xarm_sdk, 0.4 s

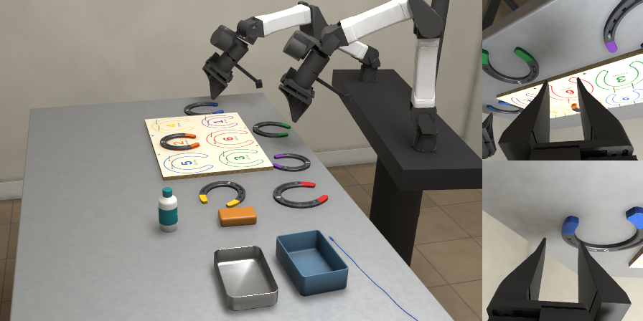R 640 -111 37, 61 -13 -78, 20 98 -1, 39. L 425 234 96, 48 -12 -87, 23 97 0, 33. Camera 748 1897 778, -9 -89 -44, -100 9 2
right.set_servo_cartesian([639.6, -111.3, 37.3, -179.2, 38.8, 169.0])
right.set_gripper_position(441)
left.set_servo_cartesian([425.1, 234.3, 95.7, -179.7, 29.6, 167.1])
left.set_gripper_position(376)

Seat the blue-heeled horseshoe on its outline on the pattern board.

right.set_servo_cartesian([639.8, -110.8, 33.9, -178.9, 38.4, 169.3])
left.set_servo_cartesian([351.3, 243.6, 105.4, -179.9, 22.9, 169.7])
